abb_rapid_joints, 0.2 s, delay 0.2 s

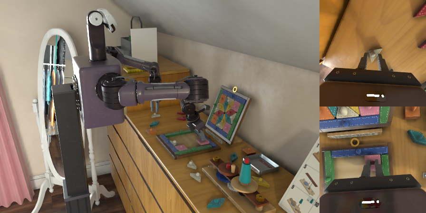R joints 93 23 -110 97 -63 -24 -19, 548 -59 1084, 43 1 -90, 1 -100 0, 13. L joints 103 69 -122 91 -71 4 -36, 463 433 1075, 0 0 -100, 53 -85 0, 29. Torso joints 934. Base. Camera -130 -1228 1759, 33 88 -35, 93 -36 -2
T_ROB_R: MoveAbsJ [92.9,23.0,-110.0,96.9,-62.7,-23.9,-19.0], vmax, fine, tool0;
T_ROB_R: g_MoveTo 12.9;
T_ROB_L: MoveAbsJ [103.2,68.6,-121.5,90.6,-70.5,4.3,-36.2], vmax, fine, tool0;
T_ROB_L: g_MoveTo 28.5;
Set_torso [934.2];
Set_base [0.0,0.0,0.0];

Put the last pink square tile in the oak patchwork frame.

T_ROB_R: MoveAbsJ [92.1,23.2,-110.6,96.6,-61.4,-24.7,-20.0], vmax, fine, tool0;
T_ROB_R: g_MoveTo 0.0;
T_ROB_L: MoveAbsJ [101.7,68.1,-121.7,90.2,-69.0,4.0,-36.1], vmax, fine, tool0;
Set_base [0.0,0.1,0.0];
